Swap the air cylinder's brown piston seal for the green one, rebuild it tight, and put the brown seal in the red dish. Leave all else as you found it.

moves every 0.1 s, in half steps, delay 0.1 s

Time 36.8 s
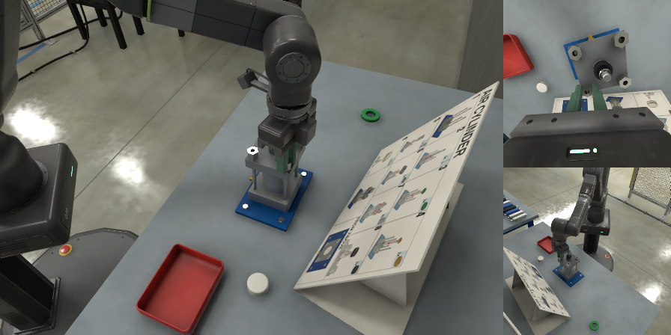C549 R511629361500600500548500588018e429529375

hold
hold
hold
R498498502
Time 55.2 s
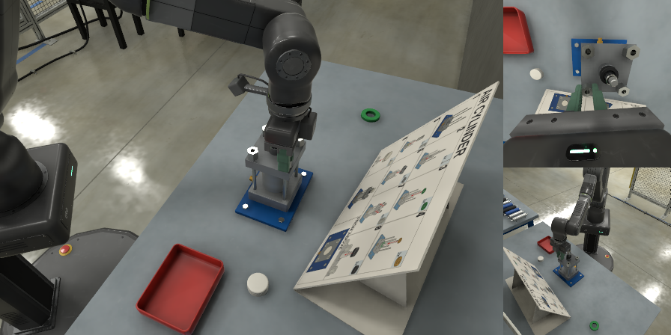C549 R511628361500600500530500595018e429529375

hold
hold
R496498500500508500500
R496498500500548500500
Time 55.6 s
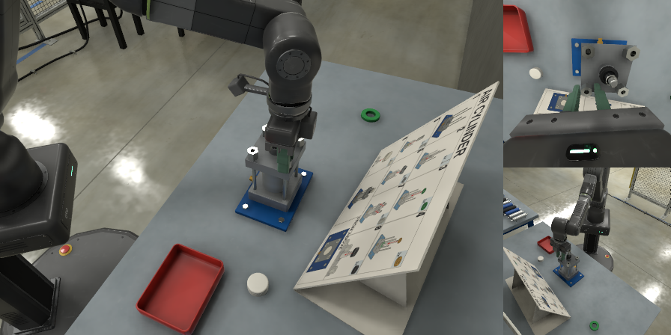C549 R511628361500600500531500595026e429529375

R498498500500592498500
R498498500500612498500
R498498500500614500500
R498500500500614500500
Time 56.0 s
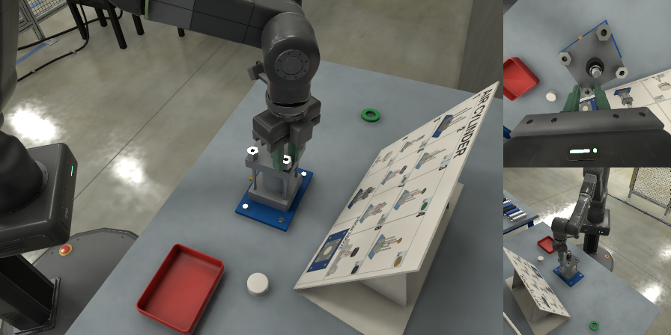C549 R511628361500600500584500554026e428528375

R498500500500614500500
R498498500500614500500
R498498500500614500500
R498498500500614500500
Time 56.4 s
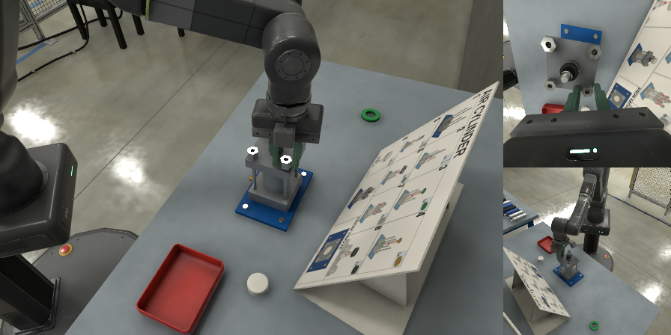C549 R511628361500600500596500471026e429528375

R498498500500614500500
R498498500500614500500
R498498500500614500500
R498498500500614500500
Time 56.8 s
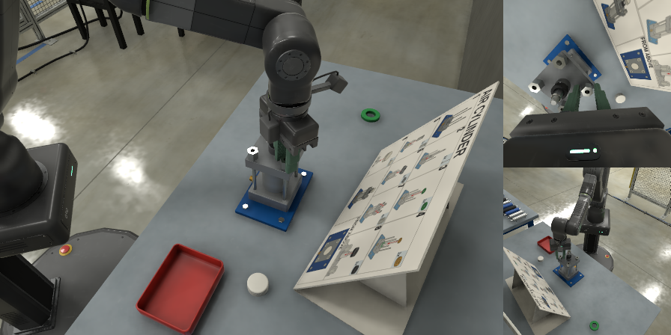C549 R511628361500600500539500408026e429528375

R498498500500614500500
R498500500500614500500
R498500502500614500500
R498498502500614500500
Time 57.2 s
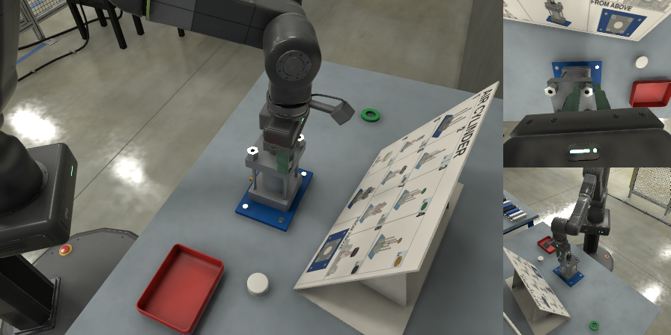C549 R511628361500600500454500411026e429529374

R498498500500614498500
R496498500500614498500
R496498500500612500500
R498498500500612500500
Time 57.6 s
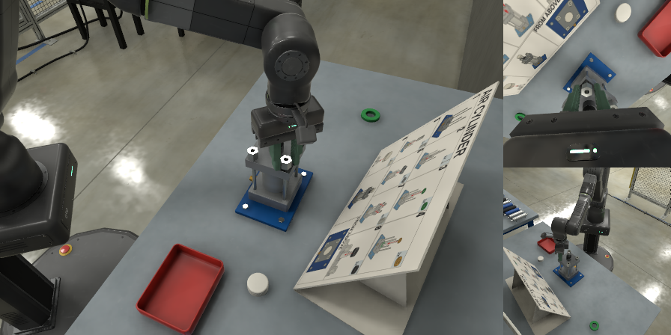C549 R511628361500600500403500478026e428528375

R500498500500614500500
R498498500500614500500
R498498500500606500474
R498498500500566500500
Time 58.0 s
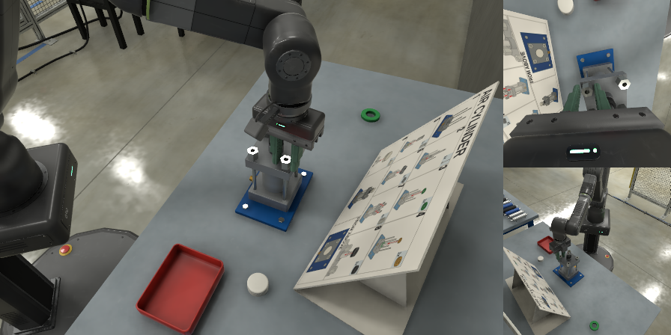C549 R511628361500600500419500559026e429529375

hold
R498498502500504498500
R498498502500492498500
R498498502500454500500
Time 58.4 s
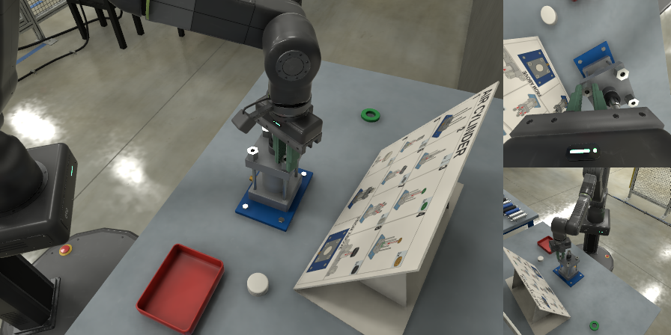C549 R511628361500600500432500574018e429528374

R498498502500412500500
R498498500500394500500
R498498500500392500500
R498498502500392500500
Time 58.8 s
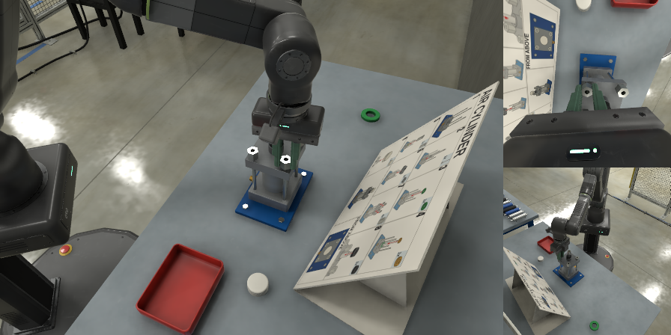C549 R511628361500600500401500517018e429529375

R496498502500390500500
R496498502500390500500
R496498502500390500500
R496498502500392500500
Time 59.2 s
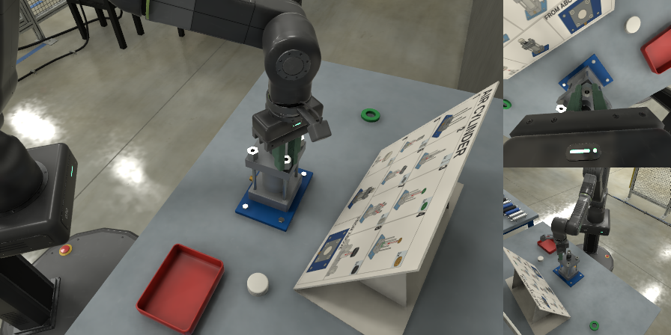C549 R511628361500600500421500438018e428528375

R496498502500392500500
R496498502500390500500
R496498500500390500500
R496498500500392500500
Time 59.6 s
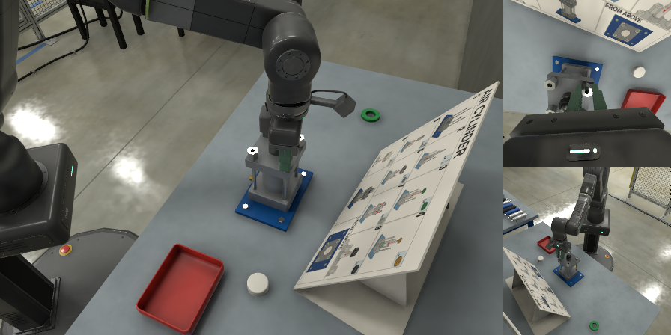C549 R511628361500600500493500400018e428528375

R496498502500392500500
R496498502500390500500
R496498502500390500500
R496498500500392500500
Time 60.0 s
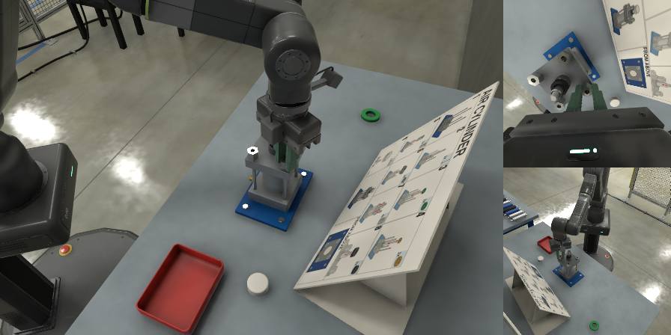C549 R511628361500600500569500428018e428528375

R496498500500392500500
R496498500500392500500
R496498500500392500500
R496498500500390500500
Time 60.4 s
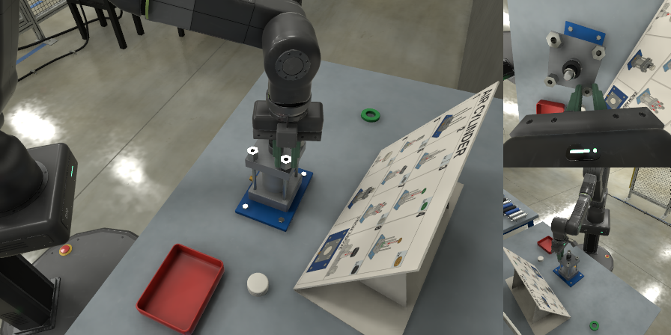C549 R511628361500600500600500502018e428528374

R498498500500398500500
R498496500500438500500
R498494502500478500500
R498494502
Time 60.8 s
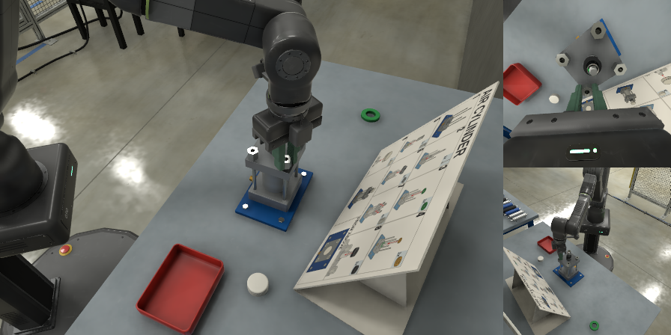C549 R511628361500600500582500558018e428528374

R498496500
hold
hold
R498480500500502500500
R496468498500506500500
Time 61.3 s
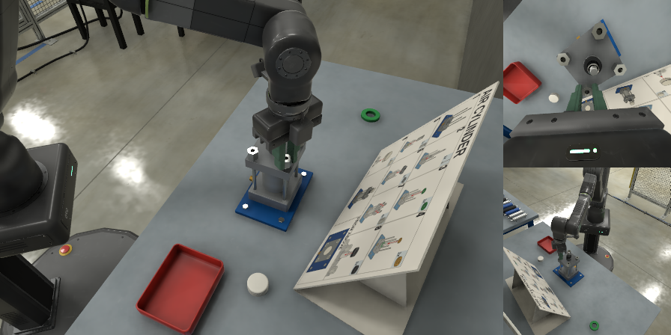C549 R511627361500600500581500558018e428528374

R493476488500520498500
R491494479500538500500
R486514469500560500500
R483528461500578500500
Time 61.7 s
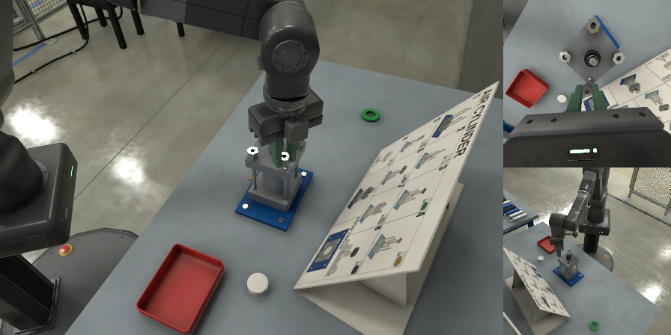C549 R509624358500600500592500539018e426527373

R481532451500590500500
R480536447498596500500
R481540451498600500500
R483544459500602500500
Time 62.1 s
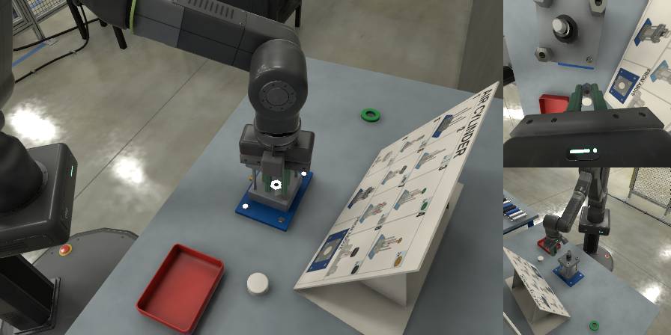C549 R506632347500600500596500470018e427527369

R484548465500602500500
R486554473500600500500
R491560481500600500500
R495562488500600500500
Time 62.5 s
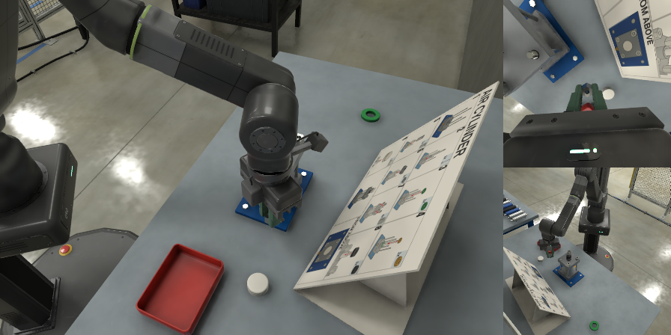C549 R503643340500600500547500412018e430530364

R496558494500590500500
R496552496500576498500
R496546496500552498500
R496542498500528500500
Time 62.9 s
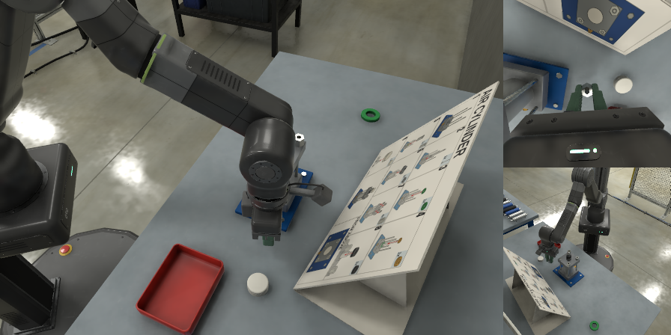C549 R502656338500600500486500401018e436536363

R498536500500512500500
R498532502500504500518
R498518502
hold
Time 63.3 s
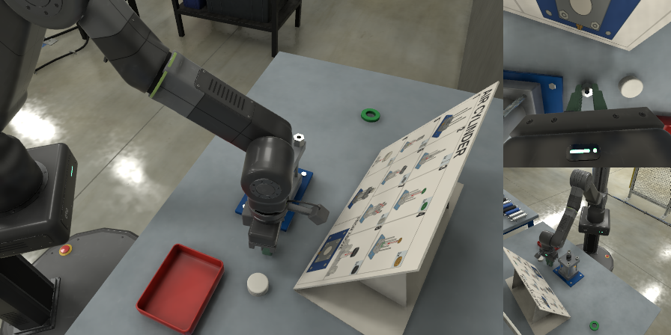C549 R502665338500600500477500403018e440541362

R498498500
hold
hold
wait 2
R498476502
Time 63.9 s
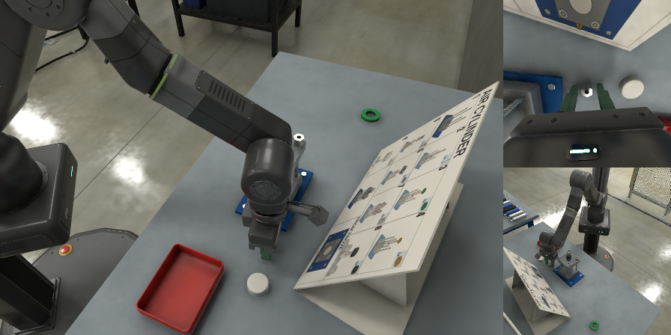C549 R502665338500600500477500403036e440541362

R496450504500504500500
R491432515500520500500
R486424527500538500495
R479416542498558500500
